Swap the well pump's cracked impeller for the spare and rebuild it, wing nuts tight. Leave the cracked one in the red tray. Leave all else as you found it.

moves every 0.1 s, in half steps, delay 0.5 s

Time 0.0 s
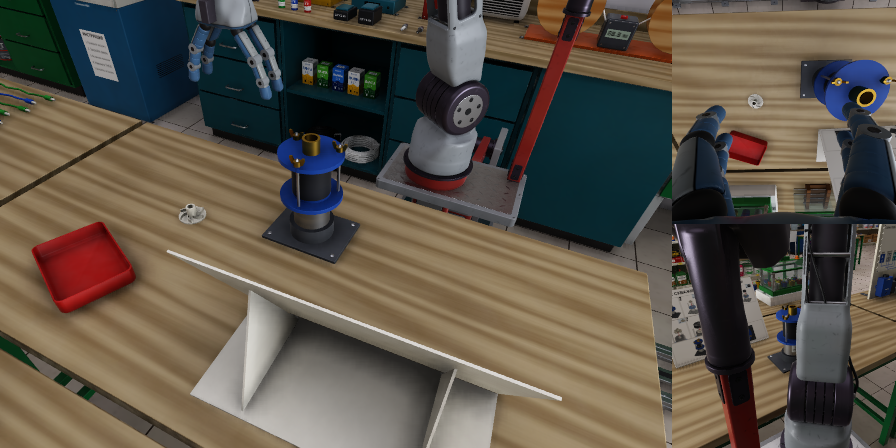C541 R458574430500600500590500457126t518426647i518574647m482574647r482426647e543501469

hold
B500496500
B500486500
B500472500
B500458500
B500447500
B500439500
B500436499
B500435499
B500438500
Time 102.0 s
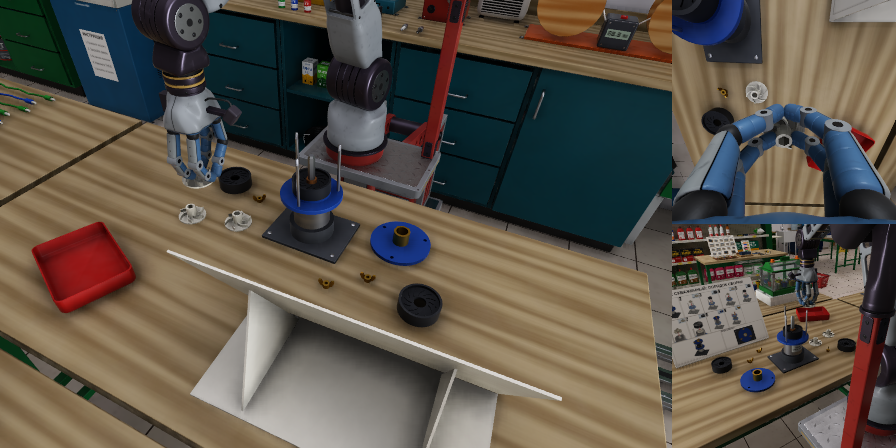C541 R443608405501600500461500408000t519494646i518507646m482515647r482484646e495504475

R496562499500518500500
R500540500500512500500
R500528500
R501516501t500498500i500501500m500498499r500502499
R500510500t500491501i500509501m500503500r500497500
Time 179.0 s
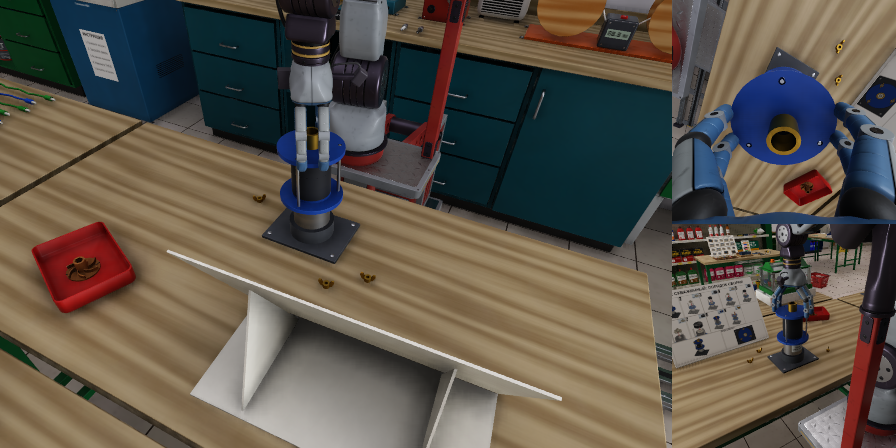C541 R492597416500600500508500400111t519436648i518563647m482563648r482436647e515498500

Ri502443495m502443495r502559495
R500502500i502443495m502443495r502559495
Ri502443495m502443495r502559495
Ri502443495m502443495r502559495
R501498501i502443495m502443495r502559495
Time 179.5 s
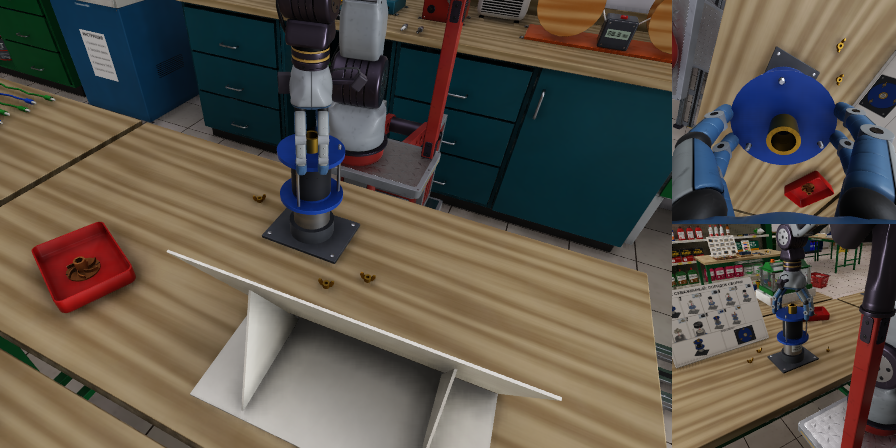C541 R492599416500600500507500400111t519436648i518563647m482563647r482436647e515498500

Ri502443495m502443495r502559495
R500498503t498536501i502443495m502443495r502559495
R499500501i502443495m502443495r502559495
R499500499i502443495m502443495r502559495
Ri502443495m502443495r502559495
Ri502443495m502443495r502559495
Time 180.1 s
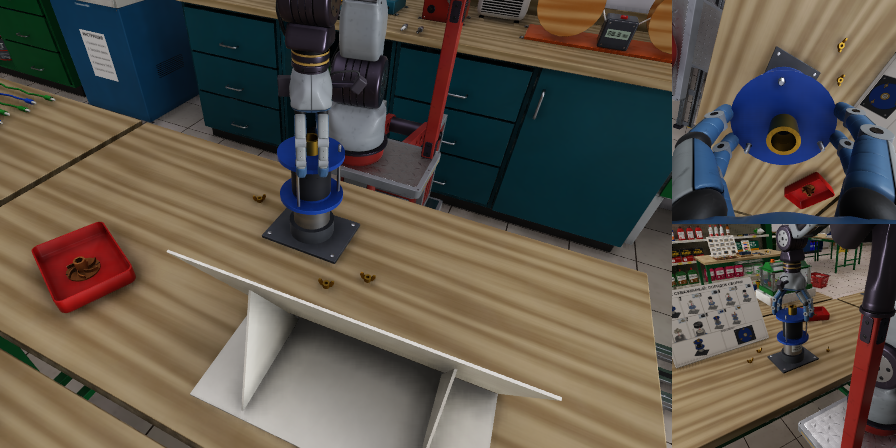C541 R492600416500600500507500400111t519436648i518563647m482563647r482436647e515498499

R500500500i502443495m502443495r502559495
Ri502443495m502443495r502559495
R500502500t499527502i502457500m502456500r502546500
Rt500509502i501485503m501485503r501515503
Rt500499500i500501500m500501500r500499500
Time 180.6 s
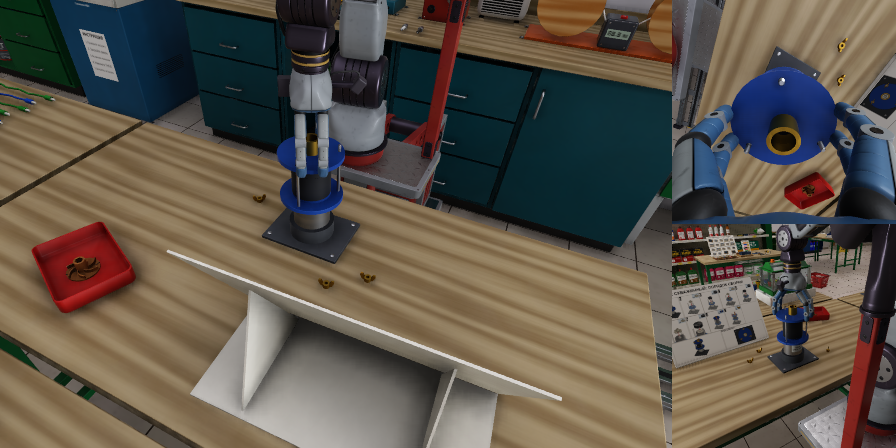C541 R492600417500600500507500400111t518436648i518563647m482563647r482436647e515498499

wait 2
Rt500500501i500500501m500500501r500500501
Rt500498501i500501501m500501501r500499501
Rt500498500i500501501m500501501r500499501
R500498500i500502500m500502500r500498500
R500482500t500495499i500505500m500505500r500495500
R500464500t500500499i500501499m500501499r500499499
R501448496t500506499i500496499m500496499r500504499
R504440487500502500500t500511499i500492499m500492499r500509499
R507434469500504500500t500511499i500491499m500491499r500510499
R509436451500504500500t500508500i500490500m500490500r500510500
R513444430500506500500t500506500i500490500m500490500r500510500
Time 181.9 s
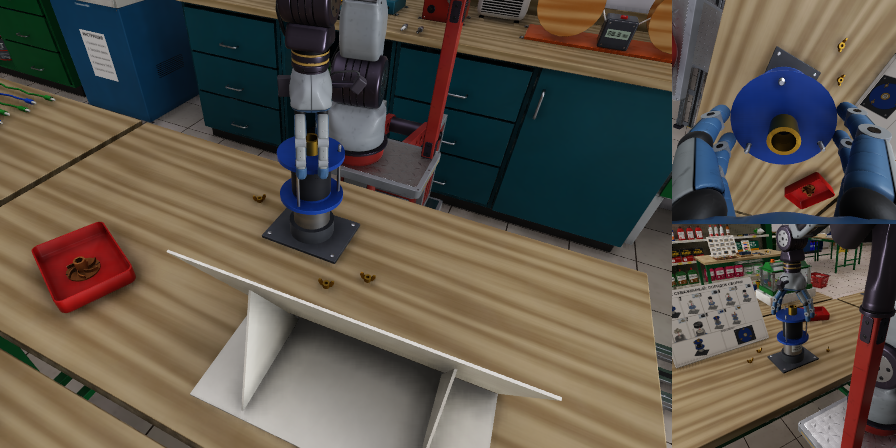C541 R492600417500600500507500400121t519431648i518568648m482568648r482431648e515498499

R516456417500508500500t500504500i500489500m500489500r500511500
R519478409500508500500t500505500i500489500m500489500r500511500
R520500407500506500500t500506500i500489500m500489500r500511500
R518532413500506500500t500507500i500489500m500489500r500511500
R514560426500508500500t500508500i500489500m500489500r500512500
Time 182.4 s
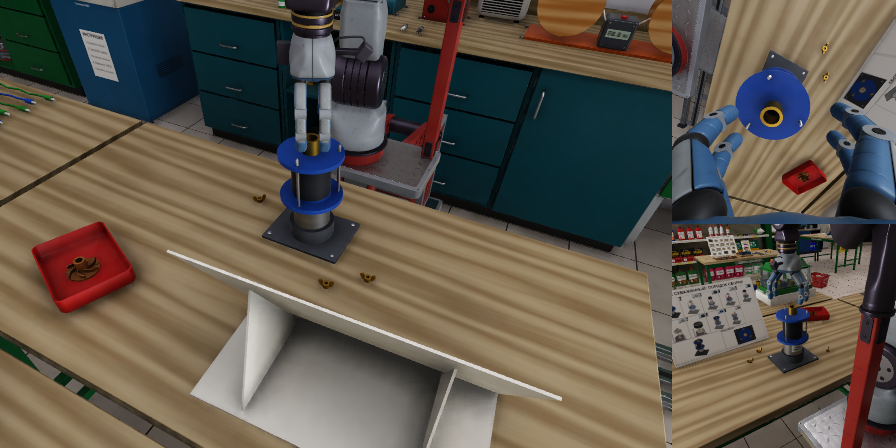C541 R493584411500600500505500400100t519443646i518559647m482559647r482441647e515498500

R510584444499508499500t500508500i500488500m500488500r500512500
R507596463499508499500t500508500i500488500m500488500r500512500
R505602477499508499500t500509500i500488500m500488500r500512500
R504606484497508500500t500510500i500488500m500488500r500512500
R502606491499506501500t500510500i500488500m500488500r500512500
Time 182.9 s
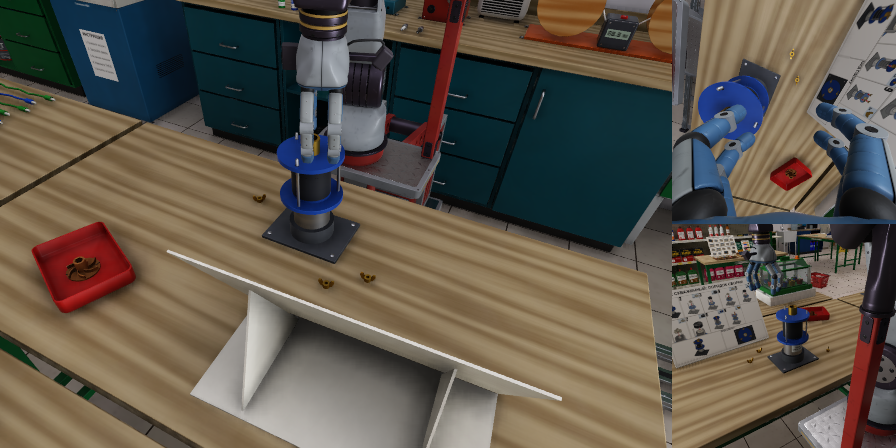C541 R497579390500600500499500400078t519450647i518544647m482544647r482456647e512500480

R500606497500506500500t500510500i500494500m500494500r500505500
R500602500500508500500t500511500i500494500m500494500r500505500
R500596503499508499500t500511500m500496500r500504500
R500586506497506500500t500505500i500498499m500498499r500502499
R499574507499506501500t500508497i500486495m500485495r500515495
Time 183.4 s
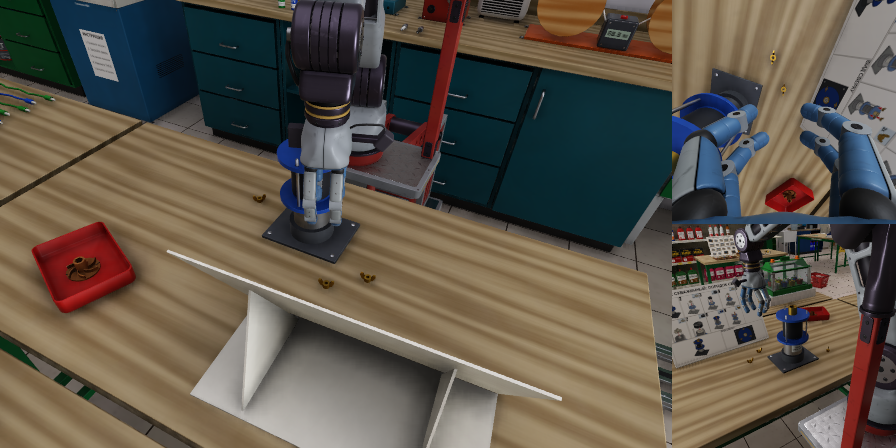C541 R499605379500600500491500400044t519465647i518525647m482525647r482475647e511505465

R499558504500506500500t500501500i500499500m500499500r500501500
R500546503500506500500t500503501
R499524501t500507498i500492497m500492497r500508497
Rt500500501i500503501m500503501r500497501
R500500500t500501500i500500499m500500499r500501500
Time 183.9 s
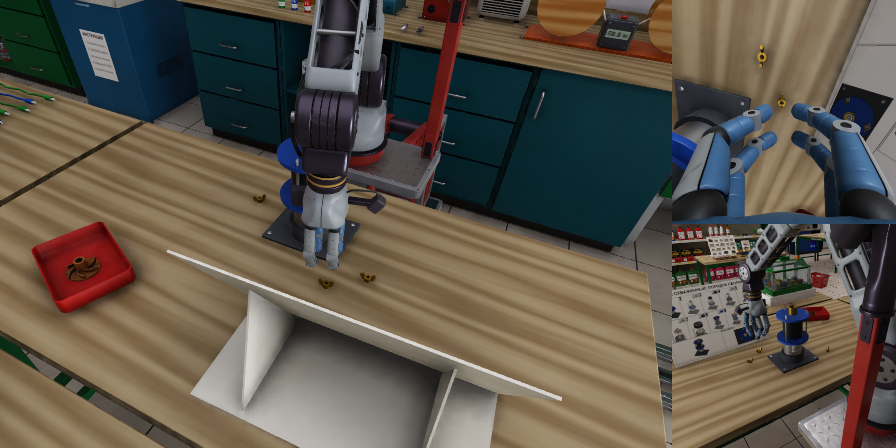C541 R499630379500600500485500401019t519481647i518516647m482516647r482484647e509511453

Rt500497501i500507502m500507502r500493502
hold
hold
hold
hold
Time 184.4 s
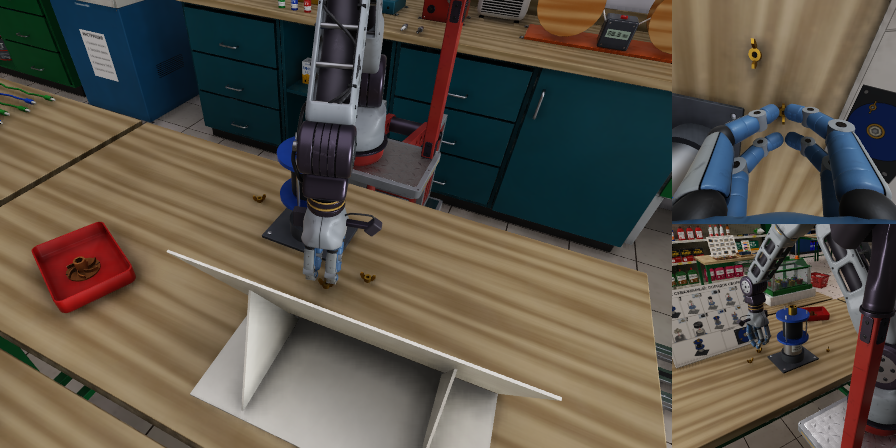C541 R499640379500600500482500402005t519488645i518509645m482508645r482491644e509514449

R499512501500504500500
R499526501500508500500
R499530501
R499526501i500499500m500499500r500501500
R499518501t500504500i500496500m500495500r500504500
hold
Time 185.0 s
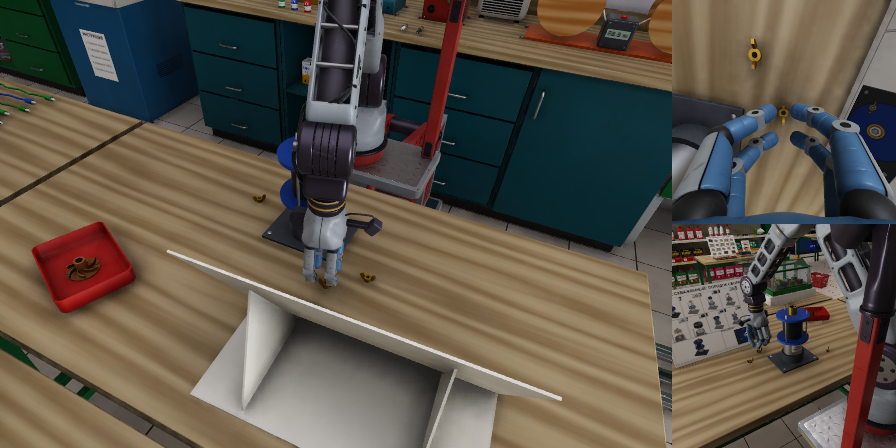C541 R499640379500600500482500402014t519485646i518515646m482515646r482485646e509514449

Ri500495500m500495500r500504500
Rt500504500i500495500m500495500r500504500
Ri500495500m500495500r500504500
Rt500504500i500495500m500495500r500504500
Rt500502500i500499500r500504500
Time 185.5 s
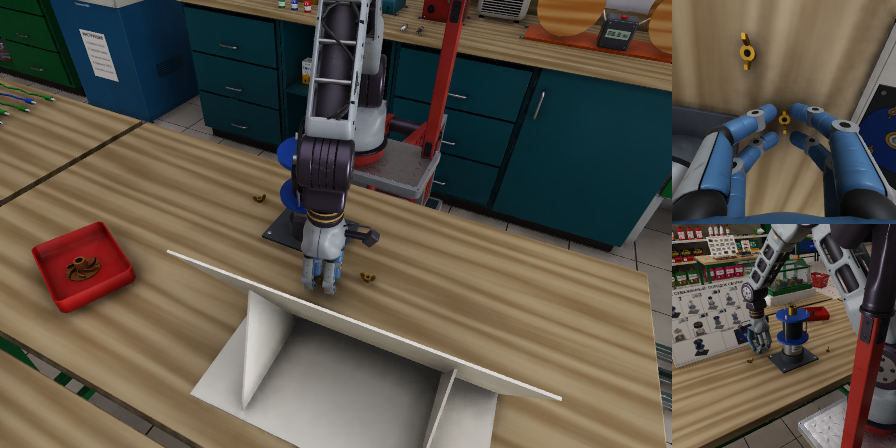C541 R499646380500600500478500402012t519486646i518514646m482513647r482486646e508516445

Rt500503498i500493497m500494497r500506497
Rt500512493i500480489m500481489r500518490
R500492500t500520488i500469480m500470480r500529481
R500482500t500523487i500468478m500468478r500531479
R500470500500498500500t500522488i500468479
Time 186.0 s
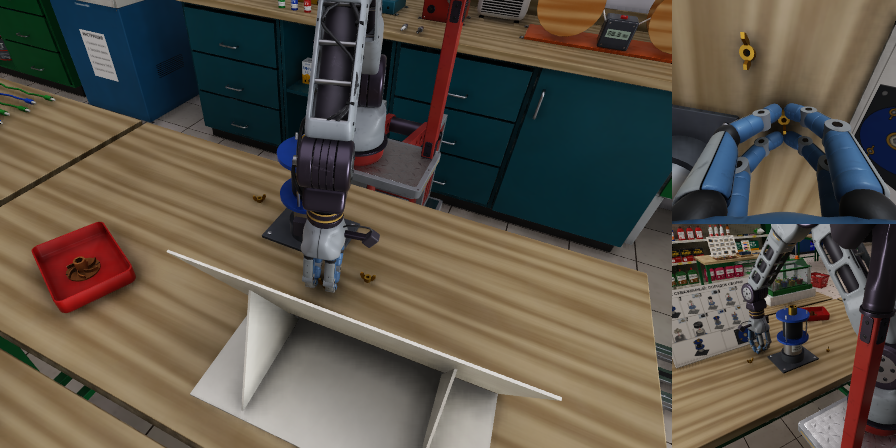C541 R499646380500600500478500402001t519491646i518508647m482506647r482492647e508516445

R500458500500494500500
R500436500500492500500
R500414503500490500500
R500392506500490500500
R500376508501490499500
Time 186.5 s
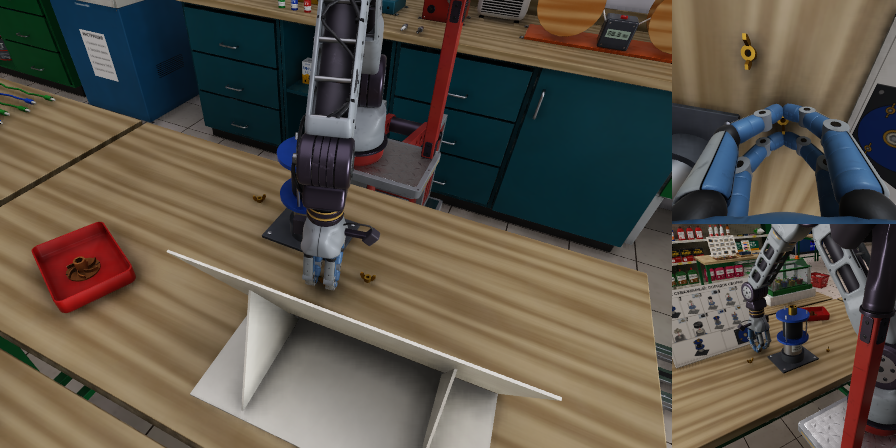C541 R499644380500600500478500402000t519493645i518506646m482504645r482494645e508515446

R501370514501490499500
R499370518500492500500
R498372528501492501500
R500378538501490501500
R501390558501490499500
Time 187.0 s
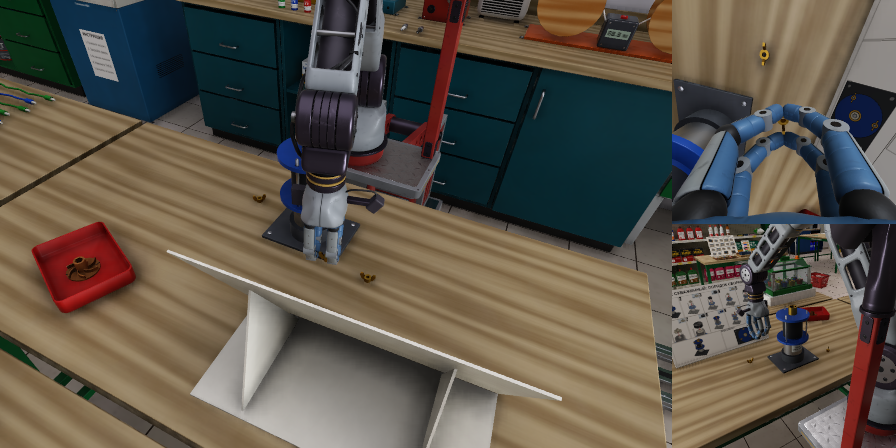C541 R499626380500600499485499401000t519493645i518506646m482504645r482494645e510509457

R500406576501490499500
R500446598503490500500
R502488608501490501500
R501522596500492500500
R500538574500492500500
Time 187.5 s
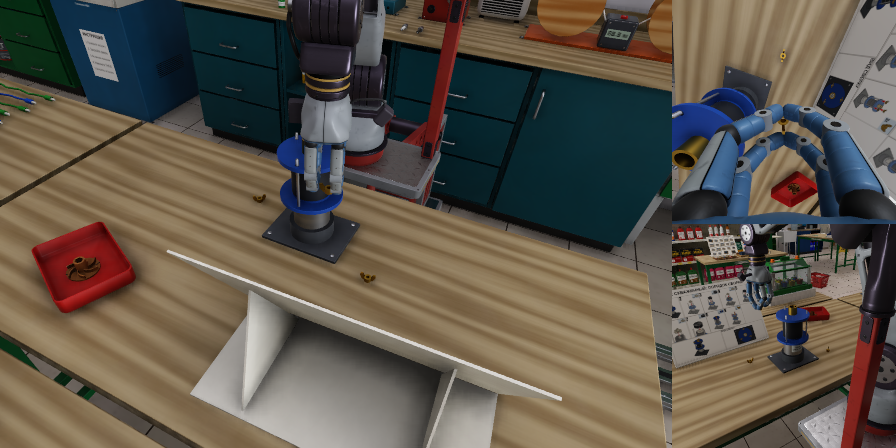C541 R499593386500600500494500400000t519493645i518506646m482504645r482494645e512502476

R499542548503492500500
R500534530503492500500
R499520513
R502506504500498500500
hold
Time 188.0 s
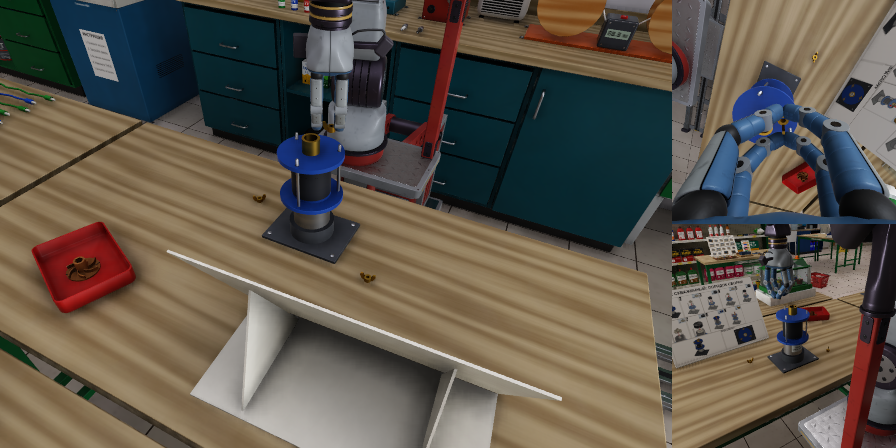C541 R499582410500600499502499400000t519493645i518506646m482504645r482494645e516497501

R500500500
R500500500
R508502500
R517504499
R518508501
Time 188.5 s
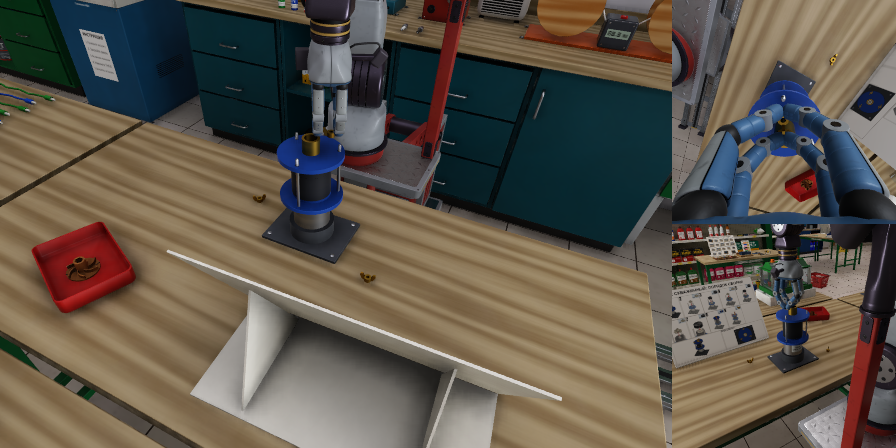C541 R499589417500600500507500400000t519493645i518506646m482504645r482494645e516497505

R517508502
R513510501
R506512500
R501514499
R500510500
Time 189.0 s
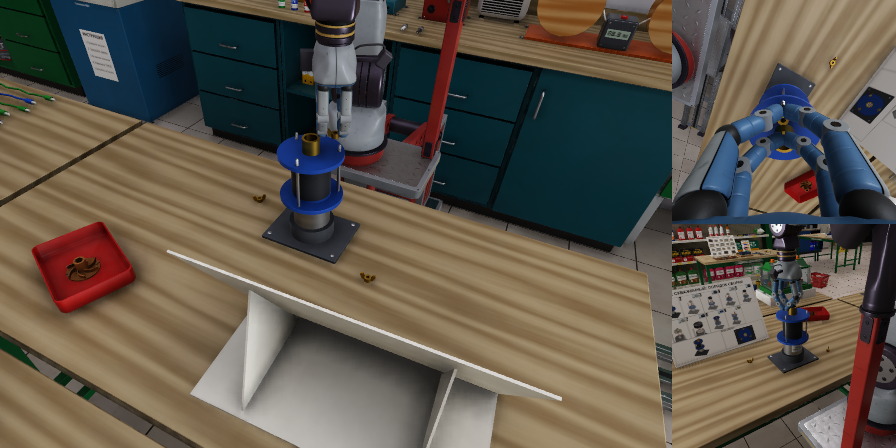C541 R501590417500600500507500400000t519493645i518506646m482504645r482494645e517497505

R500508500
R499506501
R500506500
R500506500
hold
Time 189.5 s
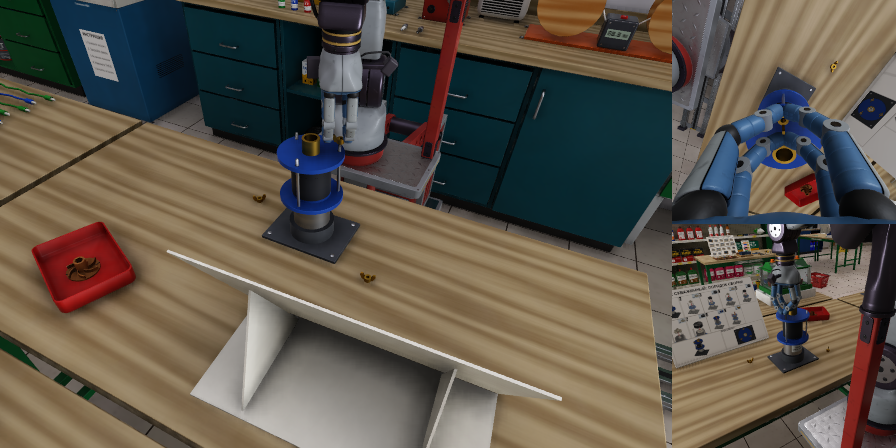C541 R503593417500600500507500400000t519493645i518506646m482504645r482494645e516497505

hold
hold
R500504500t500518490i500473483m500473483r500526484
R500510500t500513494i500480489m500481489r500519490
Rt500504498i500493497m500493497r500507497
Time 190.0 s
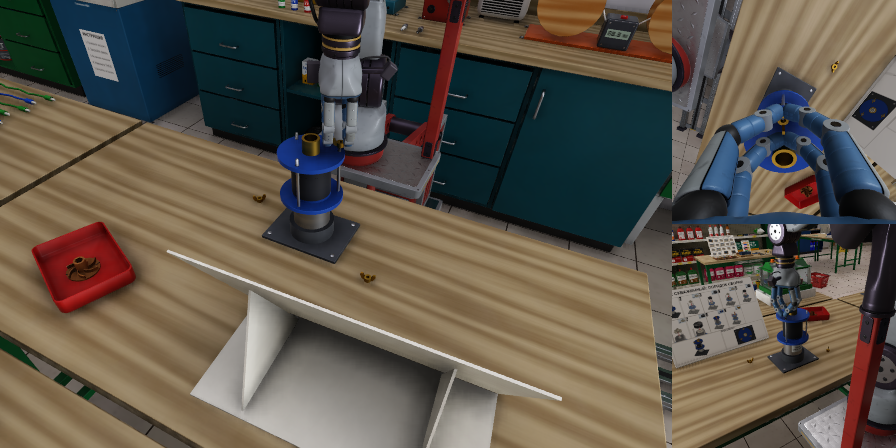C541 R503594417500600500507500400000t519493645i518506646m482504645r482494645e516497504

Rt500500499i500500501m500499500r500501500
Rt500500499i500501500m500500499r500499500
Rt500500499m500500499
Ri500500499m500500499r500500499
Rt500498500i500502499m500502500r500498499
Rt500498500i500503499
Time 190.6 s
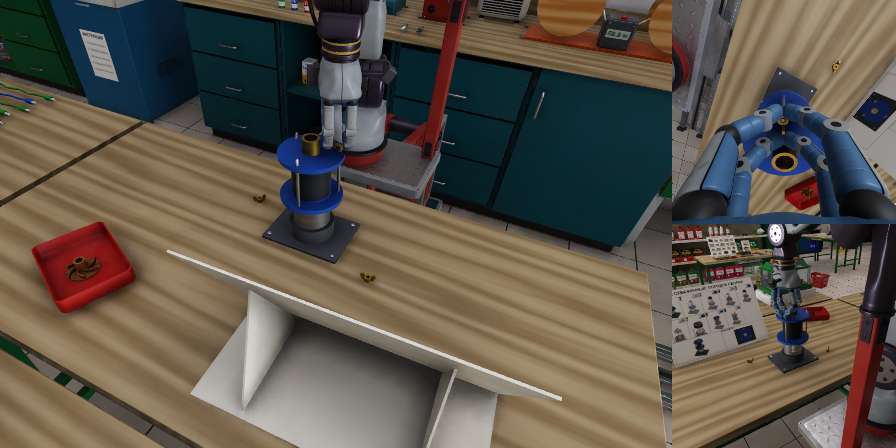C541 R503596417500600500507500400000t519492646i518506646m482504646r482494645e516497504

Rt500498500
Ri500503501m500504501r500498501
R500498500t500499501i500503501m500505500r500497501
R500482500m500505500r500497501
R502468504500500497500t500499501i500500501m500498500r500499501
R515470528502500477500t500503501i500496501r500503501
R529484546503500459500t500504500i500495500
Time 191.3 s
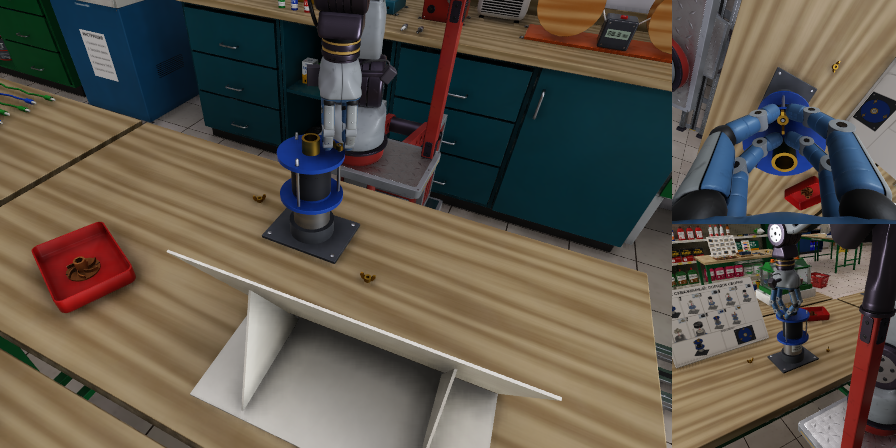C541 R503596417500600500507500400006t519488645i518510645m482508646r482490645e516497504

R523502537501500466500t500505500i500494499m500496500r500505500
R511516515t500505500i500494500m500496501r500505500
R503520503t500505500i500496500m500496500r500505500
R503516500t500503499i500495498m500495498r500505498
R512510492t500505498i500493497m500493497r500507497
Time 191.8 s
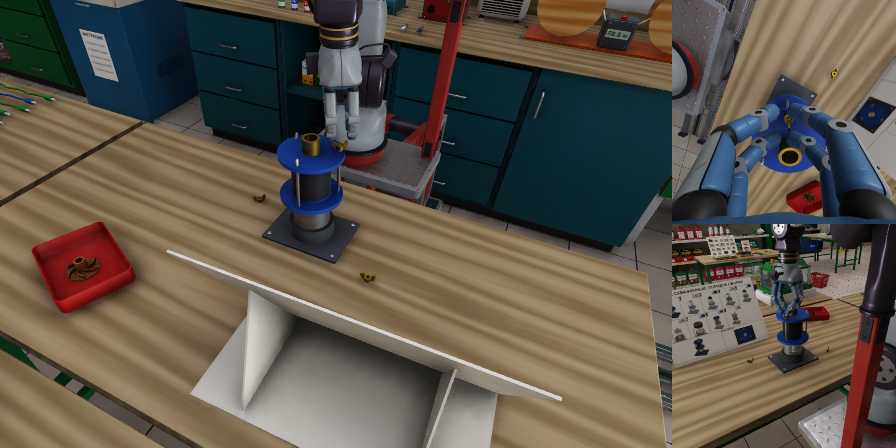C541 R506590421510599501507500400006t519489647i518511647m482509646r482489647e517497507

R525504482i500492497r500507497
R524500465
R515500451i500493497
R499504445m500497498
R484504453i500494497m500498499r500508497
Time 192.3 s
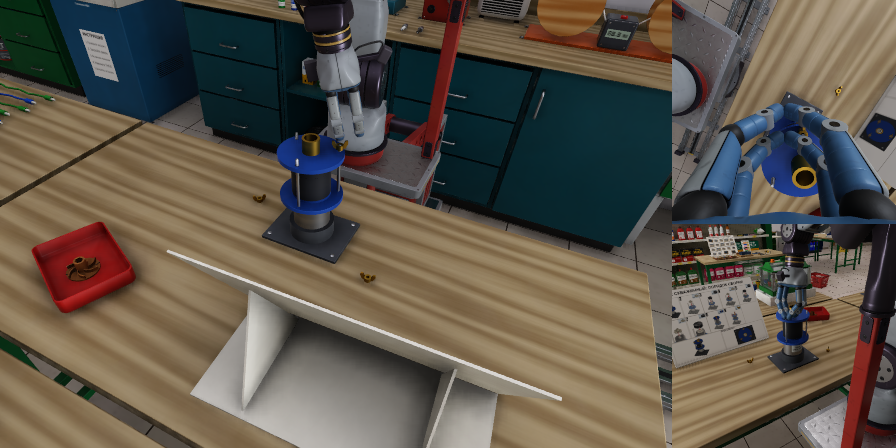C541 R509594424521598501507500400000t519493647i518506647m482506647r482493647e517497509

R471500473
R466498496t500504498
R468500523
R476504543m500496498
R490504556i500495498r500504498
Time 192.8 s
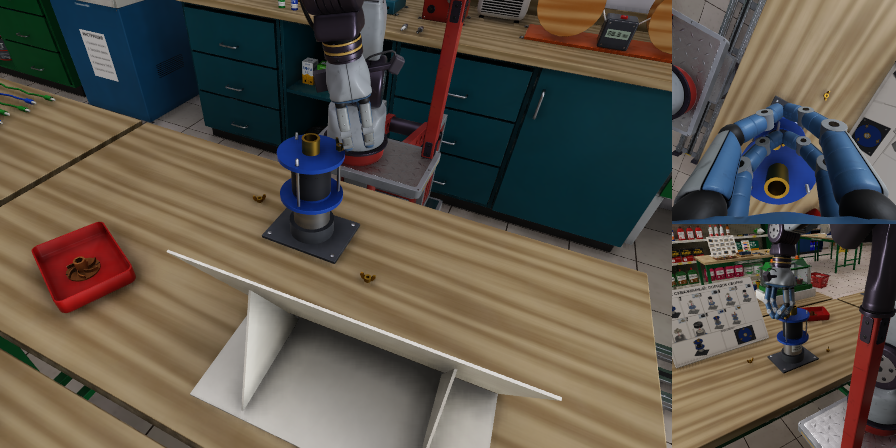C541 R512594415520598501507500400000t519493647i518506647m482504646r482492648e516498501

R505502556t500503498m500494497r500502498
R522500542
R531500520
R532500492
R530500468
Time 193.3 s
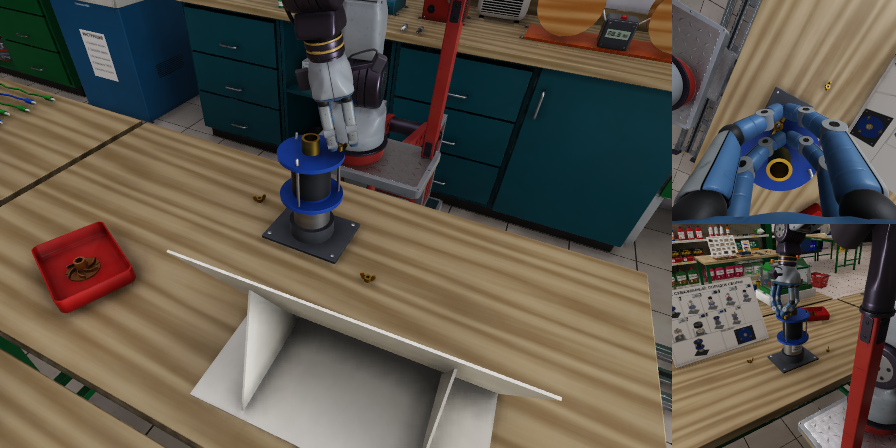C541 R505594416521598501507499400000t519493647i518506647m482508647r482496646e515498500

R519502450m500497499
R506502443m500499500r500506498
R488502448m500501500
R473502464r500506498
R467500491
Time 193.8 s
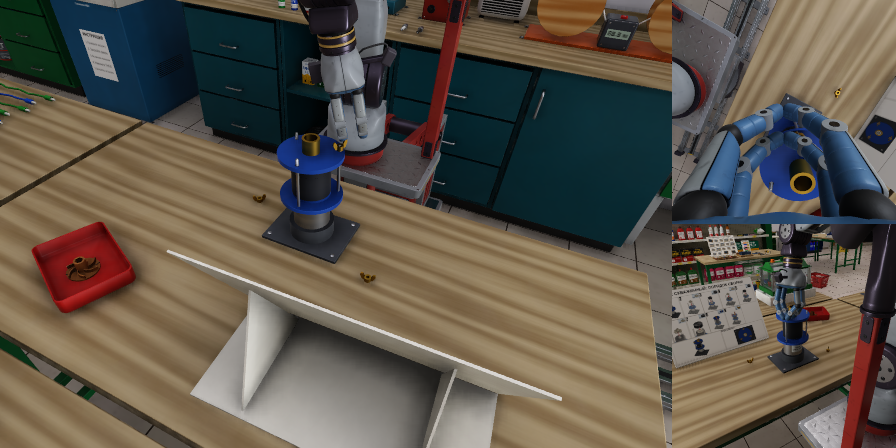C541 R511594423520598501507500400000t519493646i518506647m482504645r482493646e517497508

R465500514t500503498
R473502538i500496497r500504498
R484504553i500496498
R502502557t500503499
R518502546
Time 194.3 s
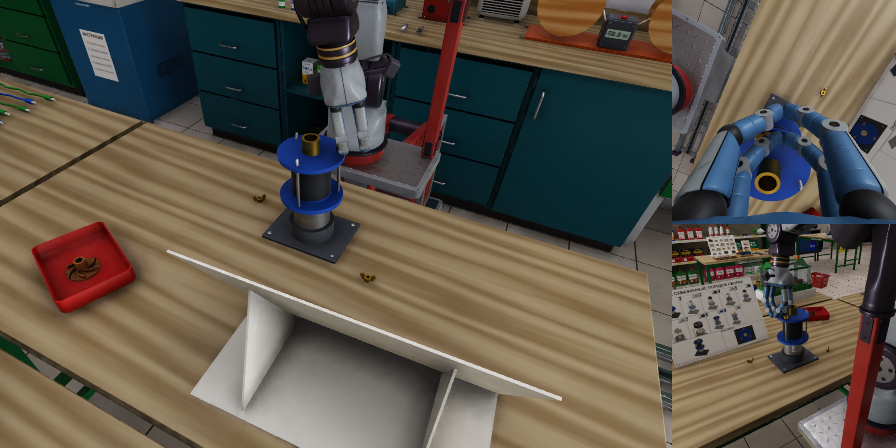C541 R510594412521598502507500400000t519493646i518506647m482505645r482491647e515498497

R529500524r500502499
R534500501
R530500473
R524500454
R509502443
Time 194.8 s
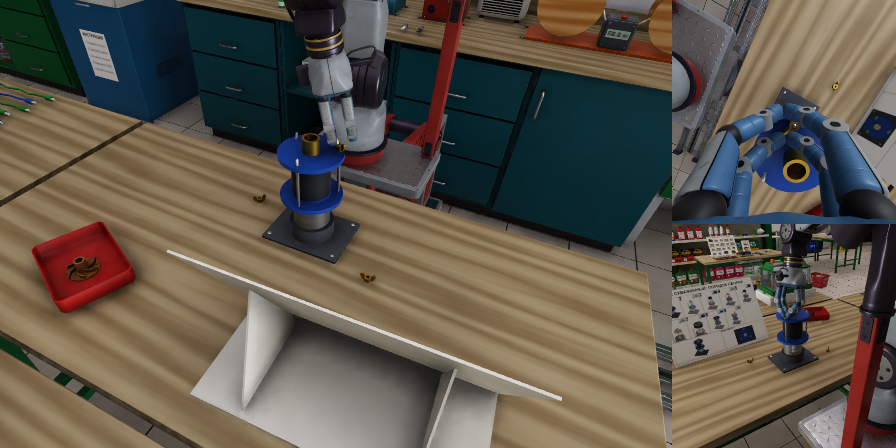C541 R506594422521598501507499400000t519493646i518506646m482509646r482495645e516497505

R493502445m500501501
R477504460m500501501r500505498
R468502482t500502499r500505498
R466500507
R469500531
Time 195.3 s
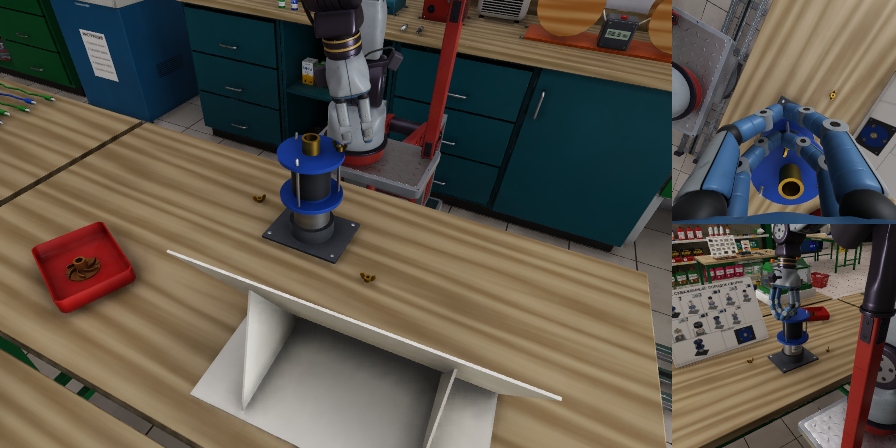C541 R512594420520598501507500400000t519493646i518506646m482503644r482491647e516497505

R481502550
R495502555
R513502548
R525500531
R533500506
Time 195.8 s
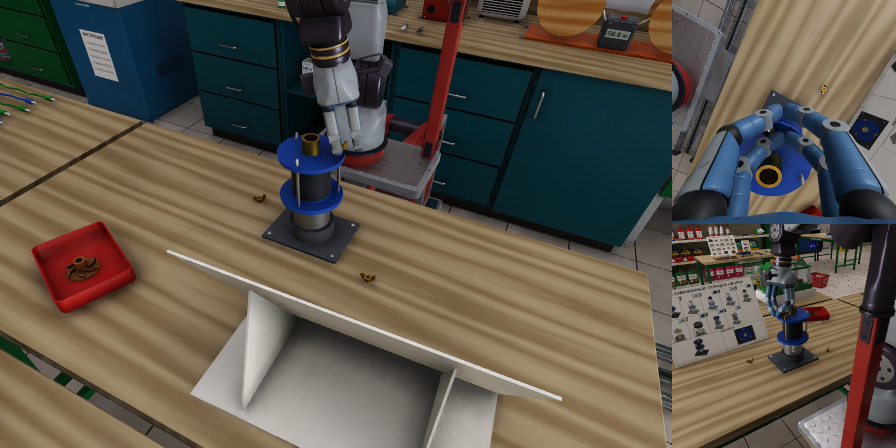C541 R508594413521598501507500400000t519493646i518506646m482506646r482494645e515498497

R533500482
R525502458
R515502446
R498504443i500497498m500501500
R483502454
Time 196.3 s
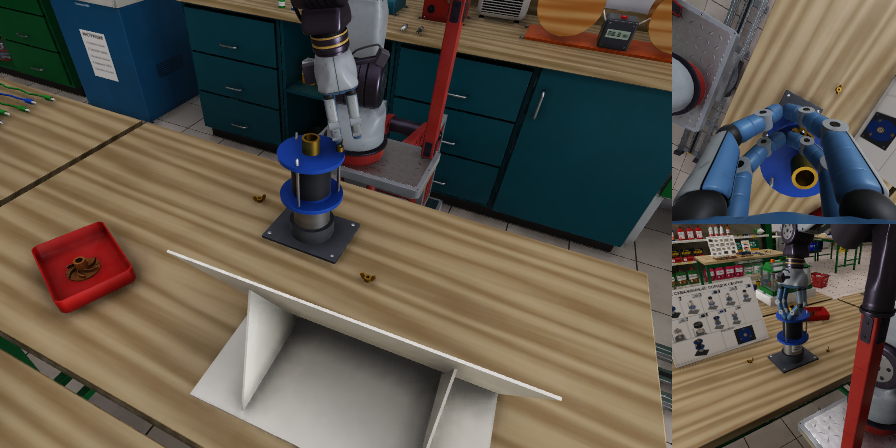C541 R507595424520598501507499400000t519493646i518506646m482508646r482495645e517497508

R469500477
R465500500
R468500525
R478502545
R494502554
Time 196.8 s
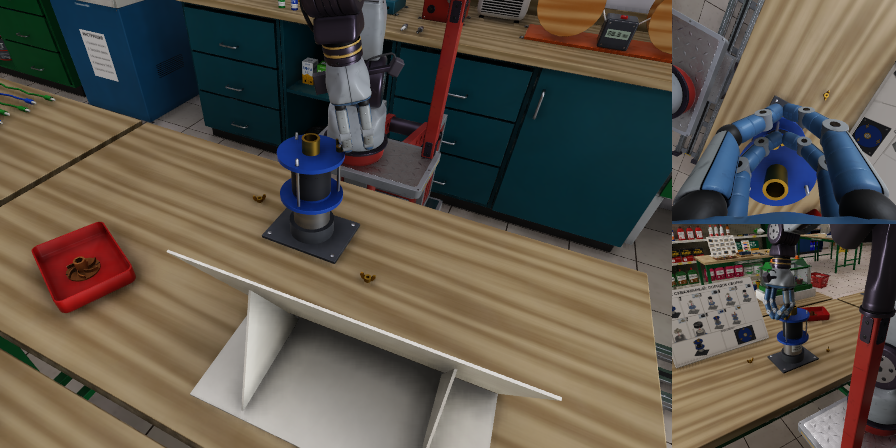C541 R512595414520598502507500400000t519493646i518506646m482505645r482491647e515498500

R509504552
R523500534
R529498513
R520486502i500496499
R504474498501500501500
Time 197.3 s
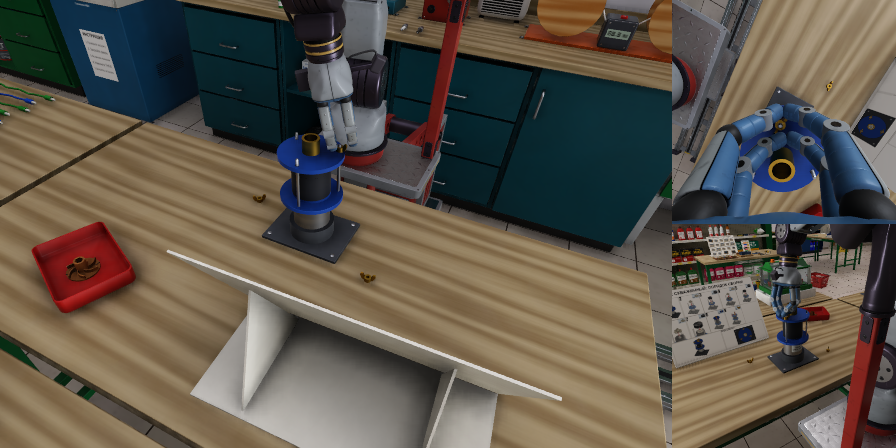C541 R505595418521598501507499400000t519493646i518506646m482508646r482496645e515498500

R480468484500500511500
R462472468499500521500
R453482460497500527500
R454494461497498527500
R471500473499498518500
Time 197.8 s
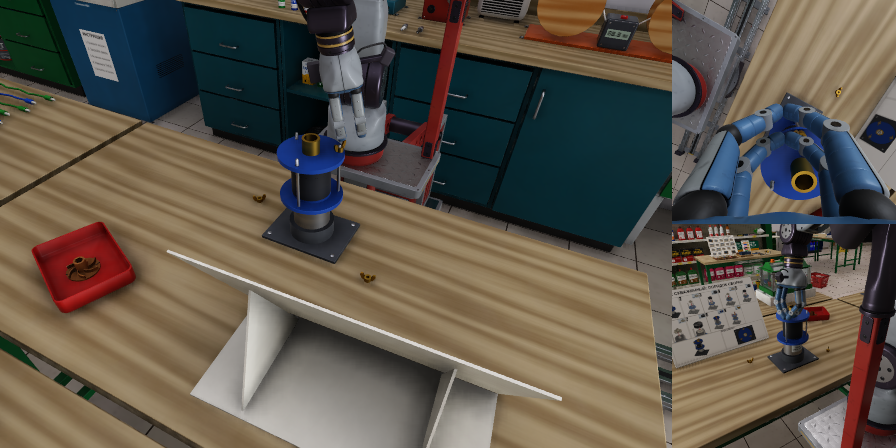C541 R509594424520598501507500400000t519493646i518506646m482507645r482494645e517497509

R488500489500500508500
hold
hold
R507486493500504500500
R513472480500508500500t500500499i500500499m500500499r500499500
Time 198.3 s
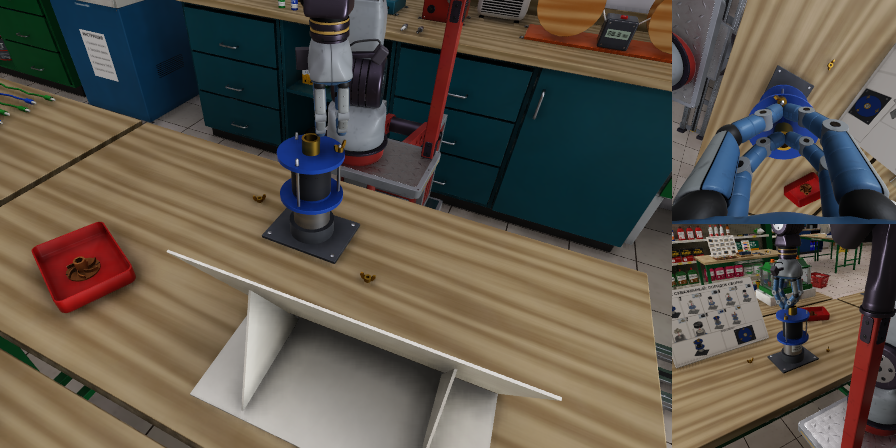C541 R499589416502600500508500400000t519493646i518506646m482507645r482494645e516497505

R528470455500510500500t500494500i500506500m500506501r500493501
R541484432500512500500t500492500i500510500m500509501r500490501
R554512414499514499500i500509501
R558542410499514499500i500505501m500504501
R552574420500514500500r500499500
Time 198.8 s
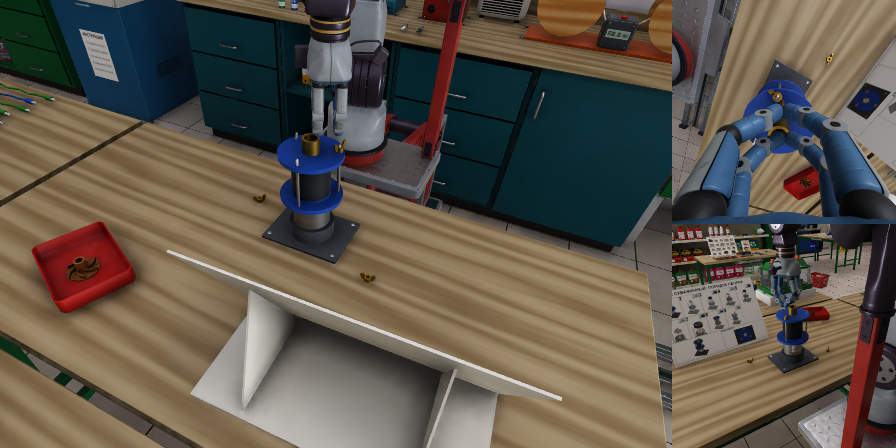C541 R499586415500600500506500400000t519493646i518506646m482507645r482494645e516497504

R541598435500514500500t500501500r500501500
R529614451499516499500i500499500m500499500
R521622465499516499500
R516626477499514499500m500499500r500501500
R512624484497514500500m500499500
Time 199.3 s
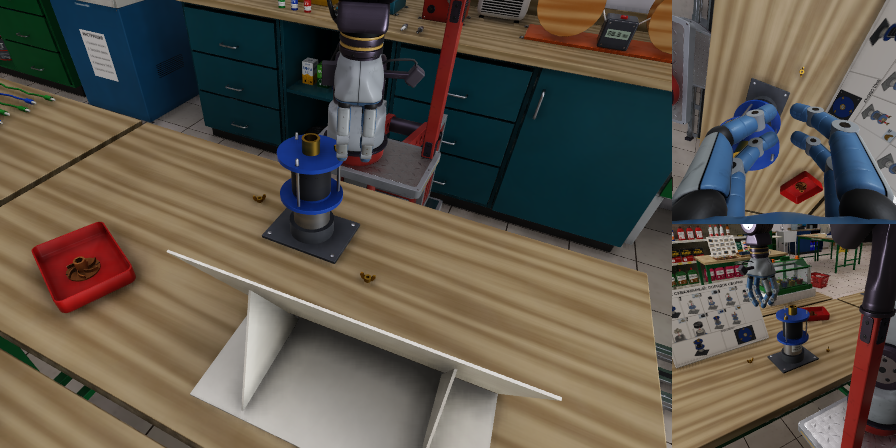C541 R511589396500600500494500400014t519485646i518515647m482516647r482484647e515499488

R505614491497514500500t500501501i500499500m500498500r500501500
R501600496499514499500m500499500
R500578497499514499500
R500556500500512500500
R501528501
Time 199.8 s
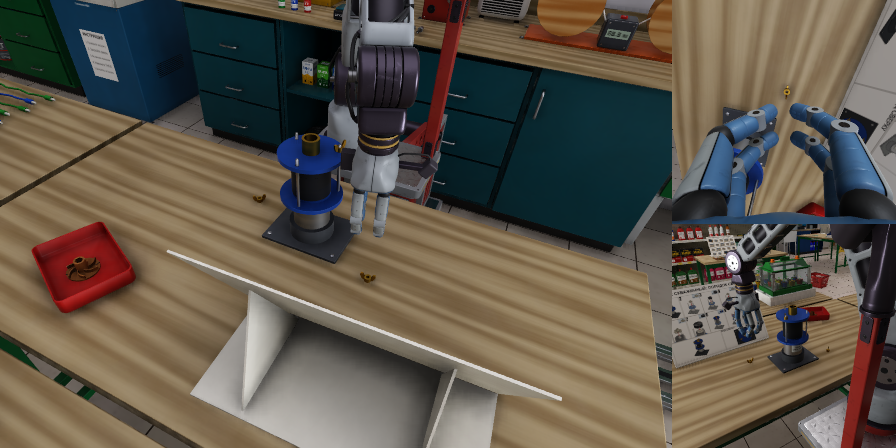C541 R518619385500600501481501402013t519486646i518514647m482515647r482485646e517505466

hold
R500500500
hold
R500502500
R500512500
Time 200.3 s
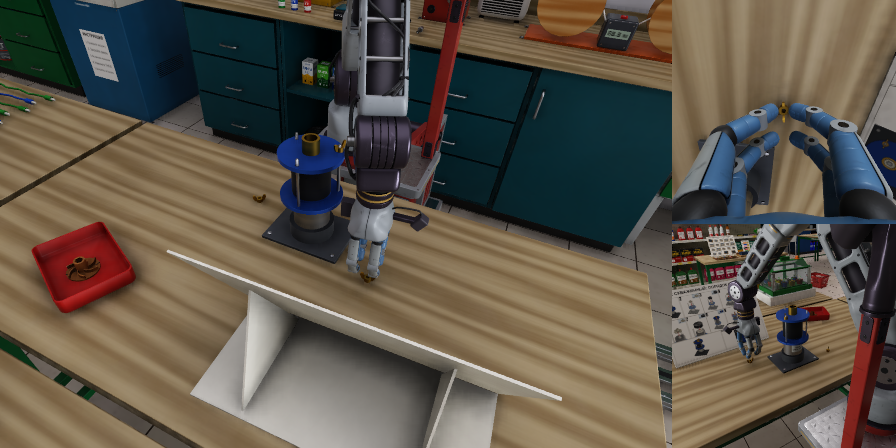C541 R518639384500600500471500404011t519487647i518514647m482514647r482486646e517511452

R500524500
R499528501
R499524501t500503500i500498500m500498500r500501500
R500516500t500506500i500494500m500495500r500505500
R500508500t500506500m500495500
Rt500506500i500494500m500495500r500505500
